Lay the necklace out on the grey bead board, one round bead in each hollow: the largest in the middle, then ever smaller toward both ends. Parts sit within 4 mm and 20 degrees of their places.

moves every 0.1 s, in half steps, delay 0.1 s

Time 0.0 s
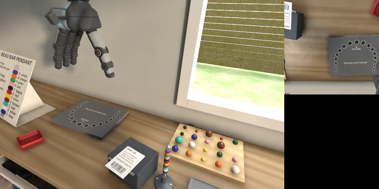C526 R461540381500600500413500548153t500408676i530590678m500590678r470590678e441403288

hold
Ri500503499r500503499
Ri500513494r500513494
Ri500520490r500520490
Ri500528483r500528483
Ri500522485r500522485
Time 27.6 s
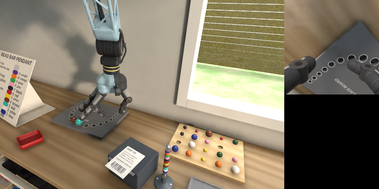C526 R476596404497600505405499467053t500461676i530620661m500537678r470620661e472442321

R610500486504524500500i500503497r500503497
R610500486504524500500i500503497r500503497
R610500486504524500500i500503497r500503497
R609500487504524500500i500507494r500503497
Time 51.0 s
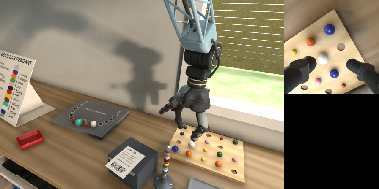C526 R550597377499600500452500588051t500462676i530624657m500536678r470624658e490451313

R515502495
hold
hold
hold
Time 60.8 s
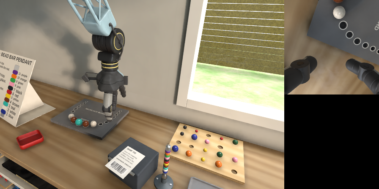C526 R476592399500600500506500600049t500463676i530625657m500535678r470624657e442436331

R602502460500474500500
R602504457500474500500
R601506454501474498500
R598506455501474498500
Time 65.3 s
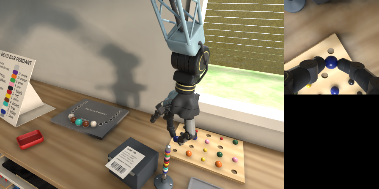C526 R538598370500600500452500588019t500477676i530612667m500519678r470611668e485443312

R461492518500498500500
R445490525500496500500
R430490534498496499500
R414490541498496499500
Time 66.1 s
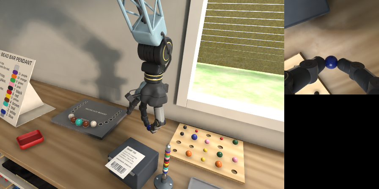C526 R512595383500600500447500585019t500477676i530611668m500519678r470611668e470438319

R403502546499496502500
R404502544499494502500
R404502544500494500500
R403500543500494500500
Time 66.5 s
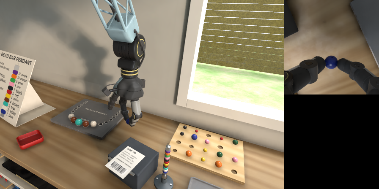C526 R492596393500600499444500583019t500477676i530611668m500519678r470611668e460438325

R405498543
R414500541502496501500
R427500535502496501500e452504520
R440500529500496500500e459504517
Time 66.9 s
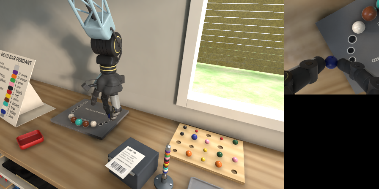C526 R474596401500600499442501582019t500477676i530611668m500519678r470611668e449438330

R457498520
R473500514500498500500
R490500505
hold
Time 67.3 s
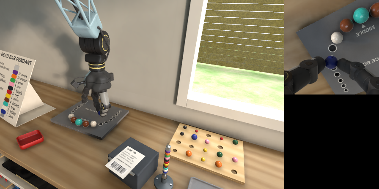C526 R463596407500600500440501580019t500477676i530611668m500519678r470611668e442439333

R500498500
hold
hold
hold
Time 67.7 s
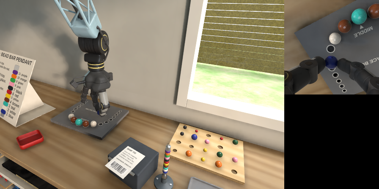C526 R462596407500600500440500580019t500477676i530611668m500519678r470611668e442439333

R499512497
R498526496
R498538496
R499540497
R501538498
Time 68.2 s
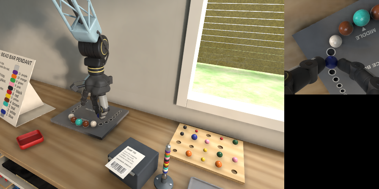C526 R462600406500600500440500580019t500477676i530611668m500519678r470611668e443441335

R501532498
R500524500
R498516499
R500508500
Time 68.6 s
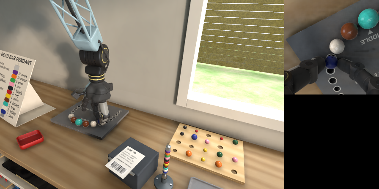C526 R462607406500600499440501580019t500477676i530611668m500519678r470611668e444446338

hold
hold
hold
Rt500502500m500497499
Rt500499500m500499500
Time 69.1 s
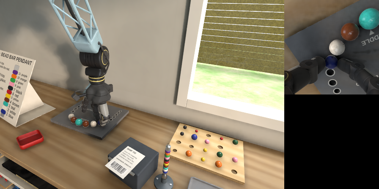C526 R462608406500600500440500580019t500477676i530611668m500519678r470611668e444446338

R500502500m500501500
hold
Rt500499500m500501500
R500498500t500498500m500502500
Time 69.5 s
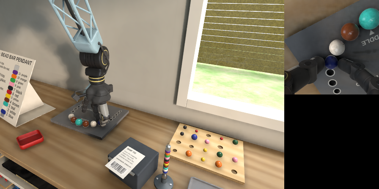C526 R462609406500600500440500580022t500476676i530611668m500521678r470611668e444447338

R500490500t500494500i500501499m500506500r500501499
R501478498t500491500i500507495m500508500r500507495
R504462498t500490500i500510492m500510500r500510492
R511454497500498500500t500491500i500510492m500510500r500510492
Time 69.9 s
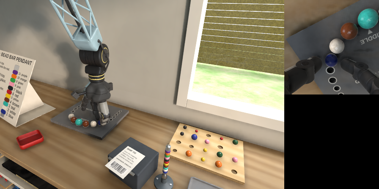C526 R462606406500600500440500580034t500470676i530614665m500527678r470614665e444445338

R537454493500490500500i500507494r500508494
R567460487500480500500i500505496
R593472482500474500500r500502498
R606484481500472500500
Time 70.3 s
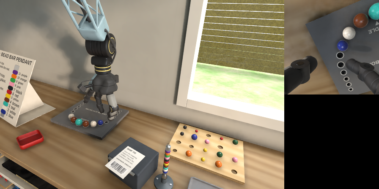C526 R471597404501600500432500574049t500463676i530624658m500535679r470624657e448440332

R610494479500470500500r500501499
R610498479500468500500r500503497
R611500477500470500500r500503497
R610504479500470500500r500505496e570522475
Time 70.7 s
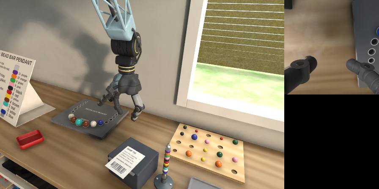C526 R491595400500600500419500559050t500463676i530624657m500535679r470621660e463441326

R611504480502470501500r500503497e568524474
R611500480500470500500e567526471
R610498479500470500500r500504496e567526468
R607498479500470500500r500503497
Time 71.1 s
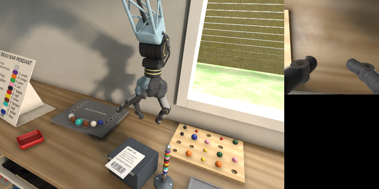C526 R517596395500600500407500537050t500463676i530624657m500535679r470620661e478446320

R610498479501470498500
R610500479501470498500
R607502479501470498500r500503497
R600506482502472501500
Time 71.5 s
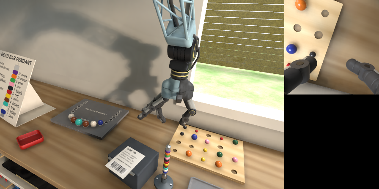C526 R540596390500600500401500515050t500463676i530624657m500535679r470619662e492453313

R587506485502476501500r500503497
R571504488501480498500r500506494
R549504490501486498500
R531502496501492498500
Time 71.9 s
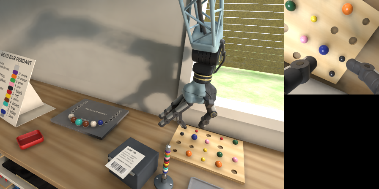C526 R555597388499600500400499499050t500463676i530624657m500535679r470618663e502461308

R517502496
hold
hold
hold
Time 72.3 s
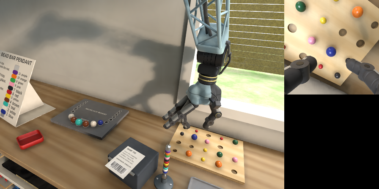C526 R560597387500600500400500496050t500463676i530624657m500535679r470619662e504464307

R500514500500498500500t500503499m500497499
R499528502t500506499m500494499
R499540502500500500500
R501542503t500505500m500495500
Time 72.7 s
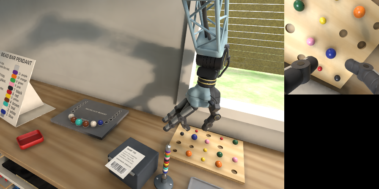C526 R560600387500600500400500495045t500465676i530624657m500533678r470619662e505465308

R500540500t500505500m500496500
R500532500t500504500m500496500
R498522499t500505500m500496500
R500512500t500504500m500496500
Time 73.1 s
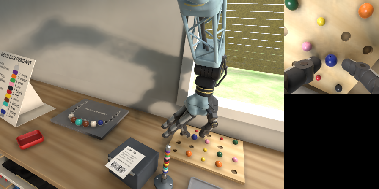C526 R560608387500600500400500495034t500471676i530624657m500527678r470619662e506471310

Rt500504500m500496500
R500502500t500504500m500496500
Rt500504500m500496500
Rt500504500m500496500
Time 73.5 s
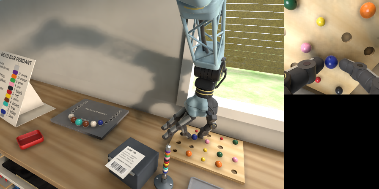C526 R560610387500600500400500495024t500476676i530624657m500522678r470619662e506472310

Rt500504500m500496500
Rt500499500m500496500
R500496500t500502499i500499501m500497499r500505495
R500490500i500494505m500497498r500502498
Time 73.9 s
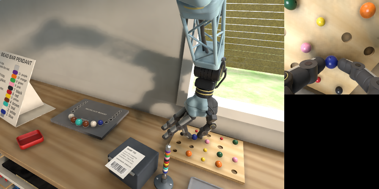C526 R560610387500600500400500495020t500477676i530624657m500520678r470619662e506471310

R500480500t500504499i500493506m500496499r500501499
R500470500i500492506r500499500
R500464500i500493505
R498464499i500494504
